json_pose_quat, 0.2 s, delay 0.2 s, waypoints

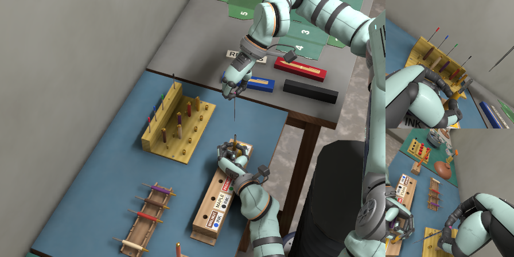R 427 -44 1083, 4 3 -100, 61 79 5, 0, tips 15 31 90, 16 44 92, 5 37 54. L 411 -29 920, -2 -100 -6, -100 1 10, 0, tips 15 -30 90, 16 -48 92, 6 -37 54. Base. Camera 319 777 1999, 15 -60 -78, -97 -24 0
{"right": {"position": [0.427, -0.044, 1.083], "rotation": [0.015, 0.325, 0.945, 0.020], "gripper": 0.000, "thumb": [0.015, 0.031, 0.090], "index": [0.016, 0.044, 0.092], "middle": [0.005, 0.037, 0.054]}, "left": {"position": [0.411, -0.029, 0.920], "rotation": [0.512, 0.535, -0.493, 0.456], "gripper": 0.000, "thumb": [0.015, -0.030, 0.090], "index": [0.016, -0.048, 0.092], "middle": [0.006, -0.037, 0.054]}, "base": [0.000, 0.000, 0.000]}

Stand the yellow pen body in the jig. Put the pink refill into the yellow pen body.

{"right": {"position": [0.413, -0.024, 1.068], "rotation": [0.027, 0.325, 0.945, 0.036], "thumb": [0.016, 0.035, 0.088], "index": [0.016, 0.041, 0.090], "middle": [0.005, 0.037, 0.056]}, "left": {"position": [0.412, -0.028, 0.916], "rotation": [0.492, 0.545, -0.537, 0.416], "thumb": [0.015, -0.032, 0.089], "index": [0.016, -0.045, 0.090]}}
